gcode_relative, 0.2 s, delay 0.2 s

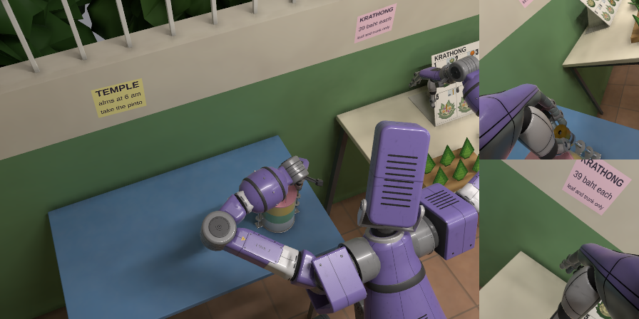R 544 -466 295, 0 0 -100, 100 0 0, 96, tips 15 -12 123, 21 106 124, 4 106 125, -13 107 122. L 452 67 183, 1 1 -100, -78 62 0, 18, tips 16 -30 124, 23 -63 125, 5 -63 125, -10 -42 57. Base. Camera -338 601 1502, 57 -23 -79, -40 -92 -2

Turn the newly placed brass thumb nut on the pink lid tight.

T2 G91 G1 X0.9 Y0.1 Z0.1 A0.3 B0.1 C-22.4 S2.8
T2 M100 (thumb) 0.0 2.9 1.0
T2 M100 (index) 0.4 -1.4 0.2
T2 M100 (middle) 0.0 -1.3 0.3
